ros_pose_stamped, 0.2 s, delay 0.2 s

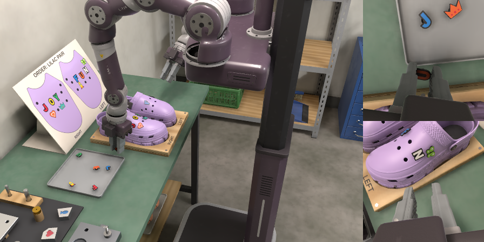R 328 -183 141, 28 65 -70, 94 -34 6, 24. L 377 198 54, 8 5 -100, 97 -23 7, 20. Base. Camera -174 1099 903, 26 -77 -58, -95 -31 -1
right_pose: {position: {x: 0.3285, y: -0.1829, z: 0.1405}, orientation: {x: -0.748, y: -0.542, z: -0.330, w: 0.196}}
right_gripper: {position: 0.0240}
left_pose: {position: {x: 0.3768, y: 0.1979, z: 0.0538}, orientation: {x: 0.784, y: 0.619, z: 0.047, w: 0.008}}
left_gripper: {position: 0.0204}
base: {forward: 0.0000, left: 0.0000, turn_left: 0.000}

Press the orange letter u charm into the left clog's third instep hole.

right_pose: {position: {x: 0.3285, y: -0.1828, z: 0.1407}, orientation: {x: -0.748, y: -0.542, z: -0.331, w: 0.196}}
left_pose: {position: {x: 0.3723, y: 0.1786, z: 0.0928}, orientation: {x: 0.963, y: 0.262, z: 0.067, w: 0.005}}
left_gripper: {position: 0.0005}
